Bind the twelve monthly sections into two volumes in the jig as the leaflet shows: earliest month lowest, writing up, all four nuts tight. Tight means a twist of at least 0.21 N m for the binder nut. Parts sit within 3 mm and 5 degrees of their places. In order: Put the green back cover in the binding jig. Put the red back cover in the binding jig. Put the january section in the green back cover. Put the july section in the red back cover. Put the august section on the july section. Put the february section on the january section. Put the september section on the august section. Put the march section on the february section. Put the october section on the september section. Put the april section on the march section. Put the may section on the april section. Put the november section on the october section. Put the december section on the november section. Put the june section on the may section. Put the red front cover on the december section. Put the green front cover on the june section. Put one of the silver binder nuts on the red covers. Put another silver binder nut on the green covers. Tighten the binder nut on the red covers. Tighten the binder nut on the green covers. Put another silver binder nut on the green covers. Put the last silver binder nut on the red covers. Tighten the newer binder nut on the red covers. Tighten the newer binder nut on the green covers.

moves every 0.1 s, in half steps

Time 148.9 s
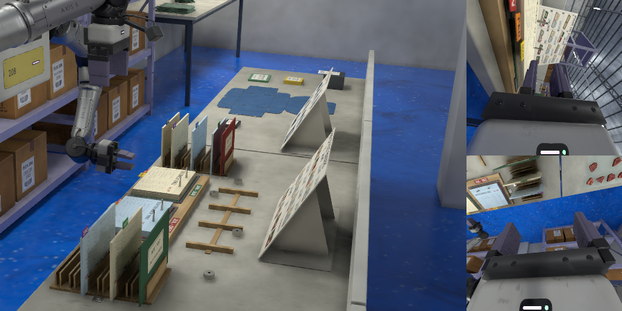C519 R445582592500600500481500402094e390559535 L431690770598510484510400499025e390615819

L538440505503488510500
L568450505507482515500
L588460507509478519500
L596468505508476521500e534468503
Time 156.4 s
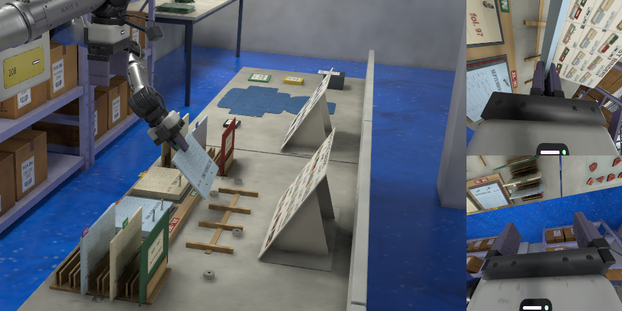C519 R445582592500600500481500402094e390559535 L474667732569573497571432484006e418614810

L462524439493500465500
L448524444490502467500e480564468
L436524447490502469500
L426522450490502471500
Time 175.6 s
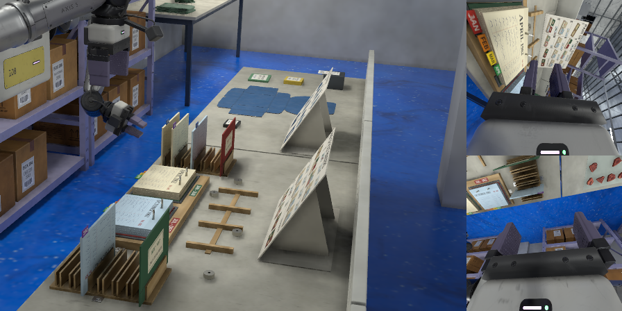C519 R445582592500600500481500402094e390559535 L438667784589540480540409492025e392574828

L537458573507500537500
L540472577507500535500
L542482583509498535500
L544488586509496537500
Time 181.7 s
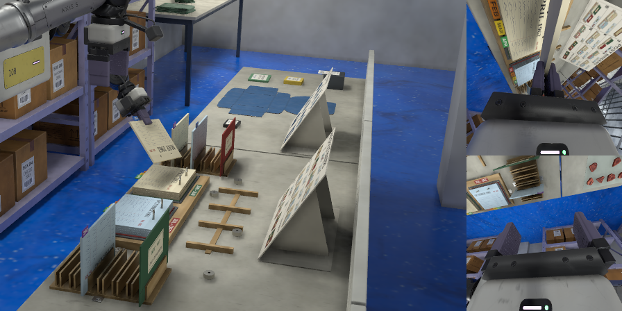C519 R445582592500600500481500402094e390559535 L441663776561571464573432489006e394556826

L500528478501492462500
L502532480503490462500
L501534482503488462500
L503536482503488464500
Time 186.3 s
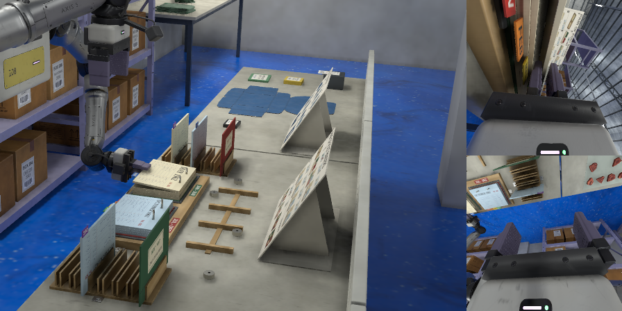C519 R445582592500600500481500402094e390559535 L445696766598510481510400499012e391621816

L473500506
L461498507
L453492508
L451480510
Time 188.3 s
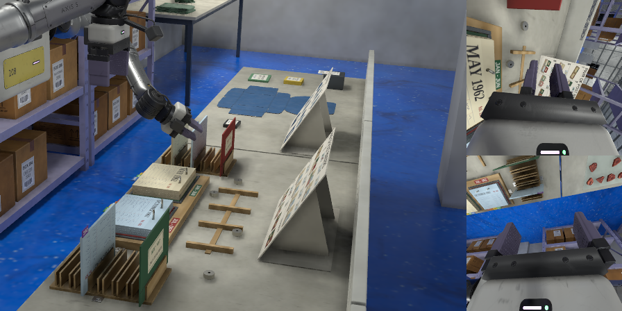C519 R445582592500600500481500402094e390559535 L483667781579557524560420494025e403596823

L534484533505502535500
L532484532505504537500
L531482534505504537500
L531482534507504535500
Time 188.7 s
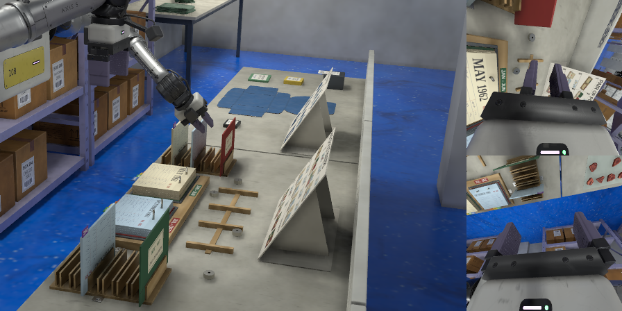C519 R445582592500600500481500402094e390559535 L490663788562574525578438490025e405592823

L527484538505504535500
L519486542503504536500
L506488557499506536500
L493492568493508534500
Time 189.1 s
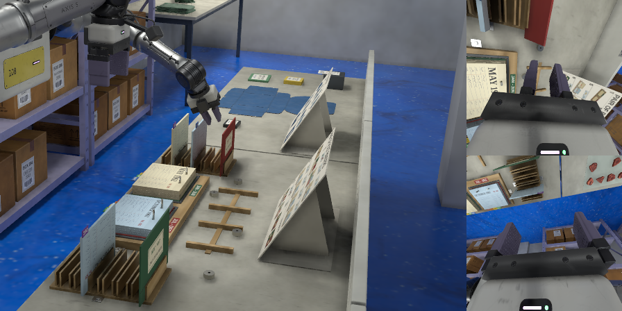C519 R445582591500600500481500402094e390559535 L494660798542587525591461485025e408590823

L478496583487508533500
L469498590486506531500
L465496594484506531500
L463498591482506531500
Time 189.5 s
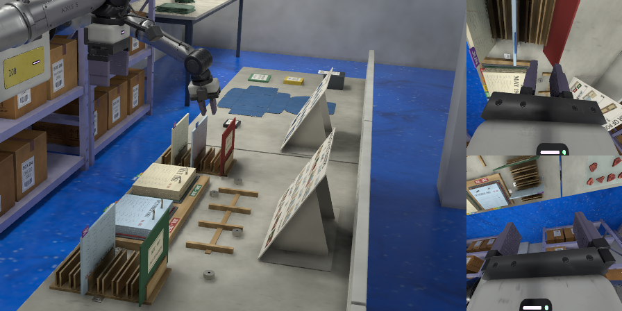C519 R445582592500600500481500402094e390559535 L489659814524596515596479484025e404583825

L465504586482504529500
L470514574486502525500
L478530554491502519500
L485546537493502514500
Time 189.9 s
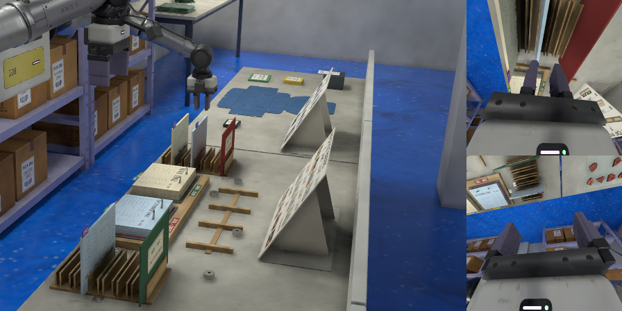C519 R445582592500600500481500402094e390559535 L481662832503600502598497483025e404585825

L491560519
L496564506500500502500
L500558500
L500548500e515522489
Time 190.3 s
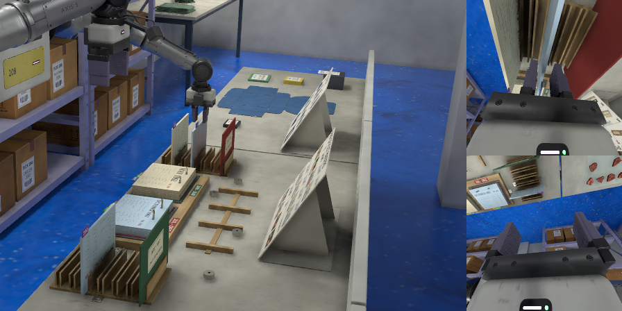C519 R445582591500600500481500402094e390559535 L480675834500600500598500482025e408592822

L500532500
L502518500
L500510500
hold
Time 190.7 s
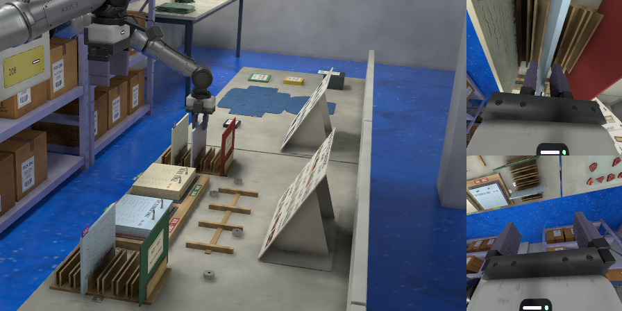C519 R445582592500600500481500402094e390559535 L480680834500600500598500482025e409594821

hold
hold
L500500500500500500475
hold
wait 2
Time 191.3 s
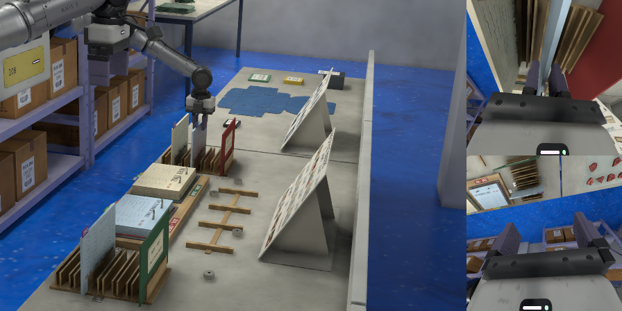C519 R445582592500600500481500402094e390559535 L480680835500600500598500482016e409594821

hold
hold
hold
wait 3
L500490500
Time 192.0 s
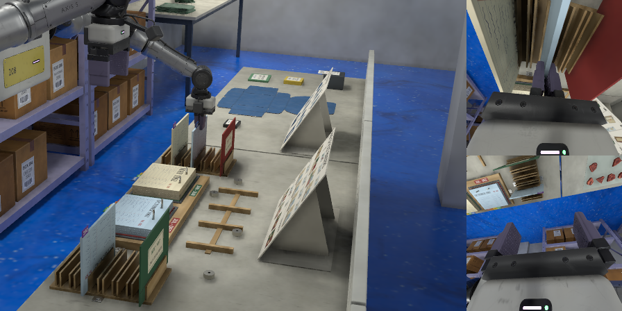C519 R445582592500600500481500402094e390559535 L480680835500600500598500482006e409594821

L500476500
L500456496
L499438488
L494428469
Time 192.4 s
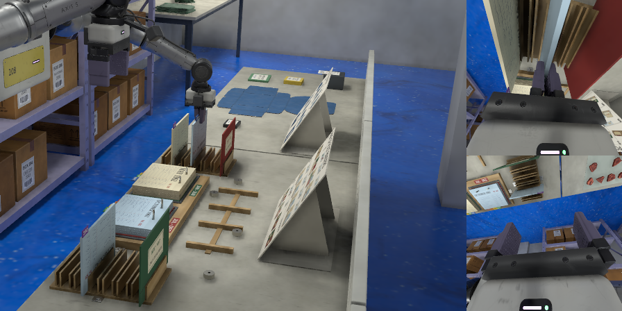C519 R445582592500600500481500402094e390559535 L480671833500600500598500482006e407589823

L492424453
L487434433
L484448417
L481468402
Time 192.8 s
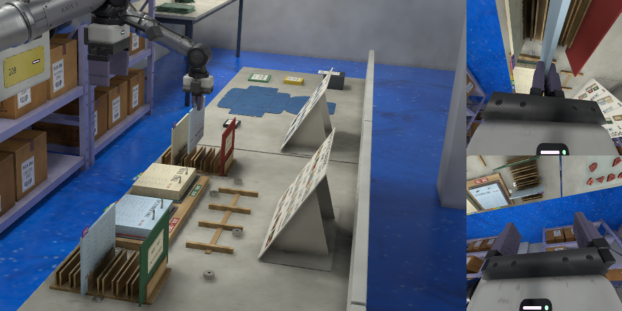C519 R445582592500600500481500402094e390559535 L477658820500600501598500482006e402580826

L480482396
L480492392
L480494392
L480496392
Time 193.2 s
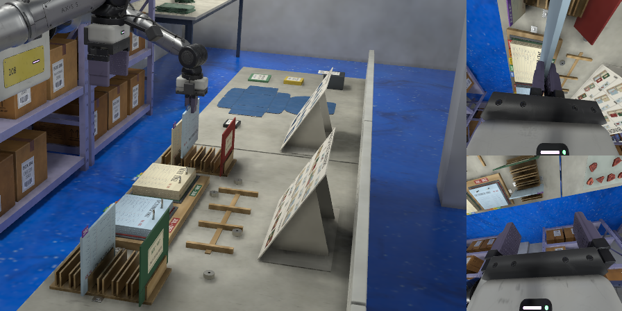C519 R445582592500600500481500402094e390559535 L473655797500600501598500482006e402580826

L480496394498500500500
L482496398498498494500
L485500405499498486500
L488504415498500478500
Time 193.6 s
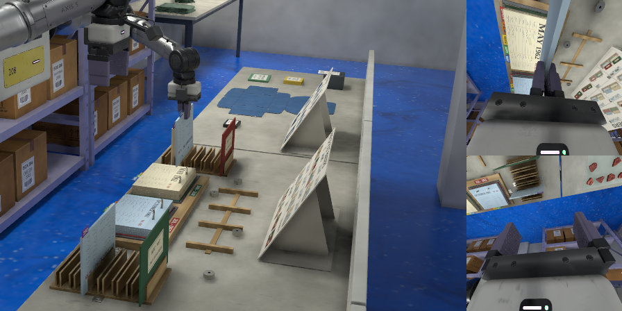C519 R445582592500600500481500402094e390559535 L470654775506600500598494483006e406585824

L490508423498498470500
L493510427501498466500
L495514429501498464500
L497516430499496464500e517542485
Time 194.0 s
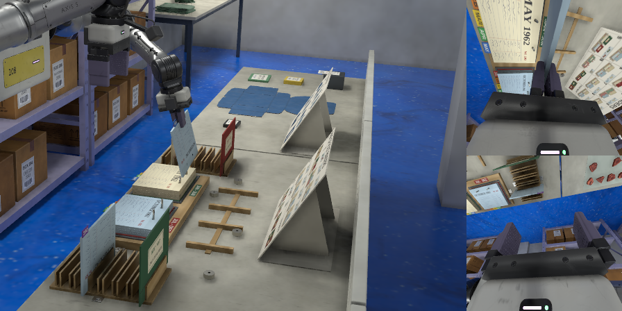C519 R445582592500600500481500402094e390559535 L469657759530595501594471485006e408591822

L495518431499496464500e522550478
L497520432501496462500e522562474
L499522430501496462500
L501524430499494464500
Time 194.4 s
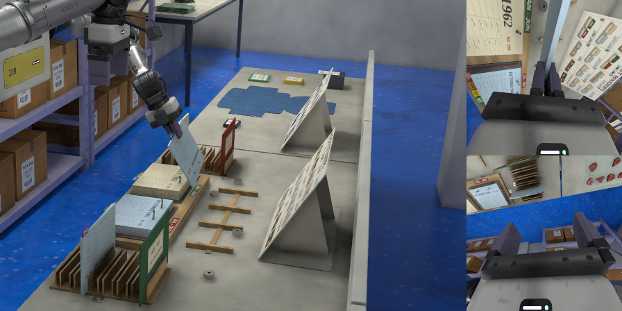C519 R445582592500600500481500402094e390559535 L468660746552585503585449487006e413605817

L501526430499494464500
L491528431499496464500
L479526432497498464500
L459526437495502465500
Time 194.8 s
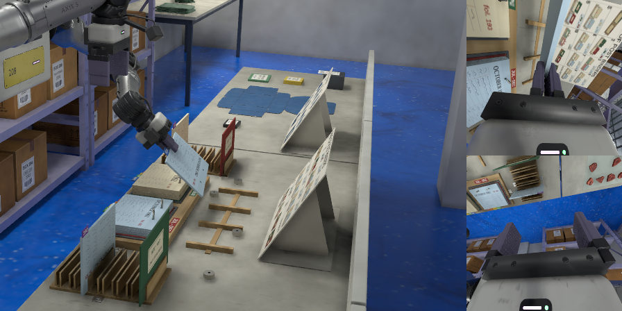C519 R445582591500600500481500402094e390559535 L467667729575566505566426491006e414624806

L444526442492506467500
L434528445490508469500
L428528444490510469500
L426528442490512469500e458554467
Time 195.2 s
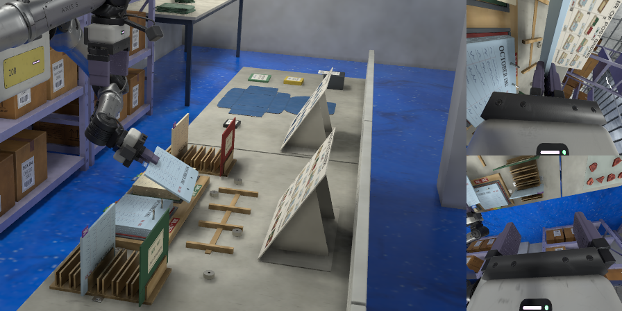C519 R445582592500600500481500402094e390559535 L454673717588547497547412493006e406637799

L424530442490512467500e459552461
L428532442490510467500e459552457
L432534445492510469500
L445534454494510473500
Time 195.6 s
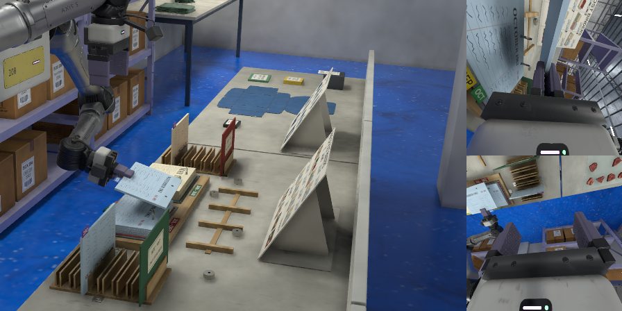C519 R445582591500600500481500402094e390559535 L438680704596525487525403496006e397649790

L460534467494508477500
L479530482495504482500
L491526491499502488500
L498518498
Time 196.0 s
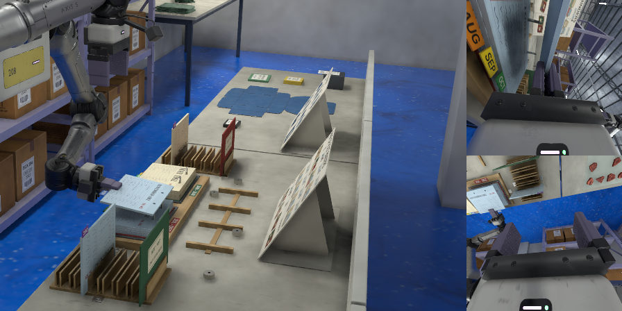C519 R445582591500600500481500402094e390559535 L432687699598511483511401498006e393653784

L500512500498500498500
L502504502498500498500
L502500502500500498500
hold
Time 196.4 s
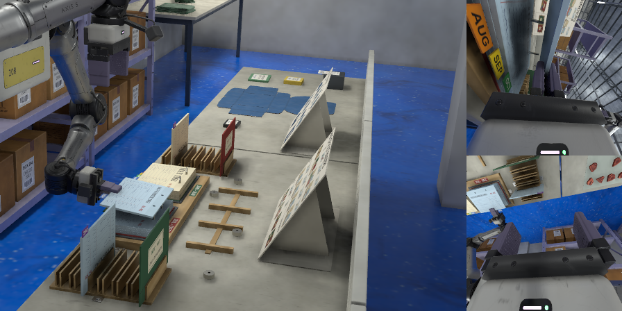C519 R445582592500600500481500402094e390559535 L432688699598510483510401499006e393654783

L500500500
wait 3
L500500502
L500504502500502498500
L500510502
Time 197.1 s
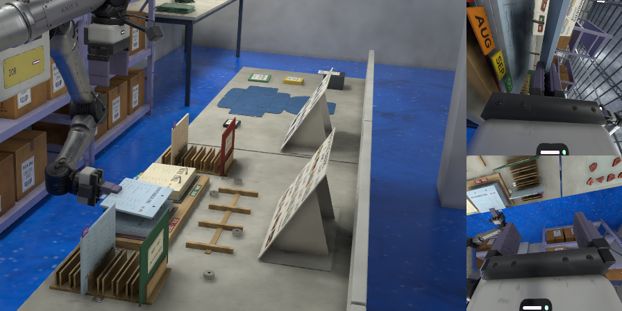C519 R445582592500600500481500402094e390559535 L432689700598510482510400498006e393654783

L500514502
L500516500
L500518500
L500518500
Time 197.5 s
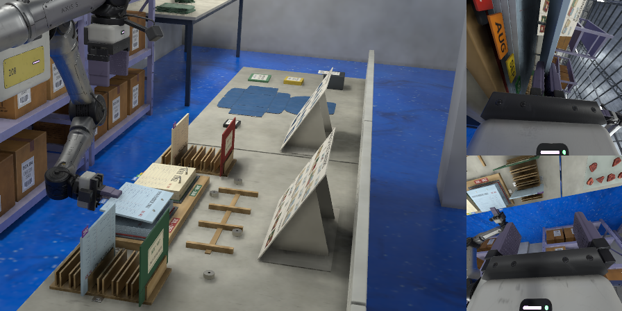C519 R445582592500600500481500402094e390559535 L432693700598509482509400498006e393654783

L500518500
L500516498
L500516498e506502494
L500510500
